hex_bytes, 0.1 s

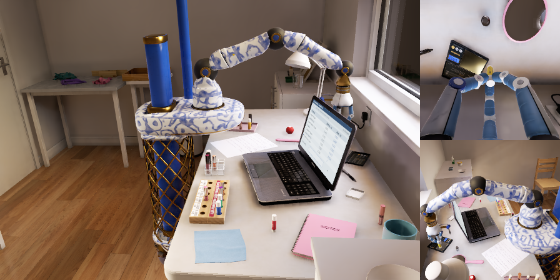R 568 563 1526, 1 100 -1, 61 0 79, 10, tips 0 -12 146, 12 6 147, -12 6 147. Base. Camera 695, -2 37 93, 100 5 0

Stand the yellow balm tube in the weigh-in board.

91E8637DE800800800FFF800800800800800800800800800800800800
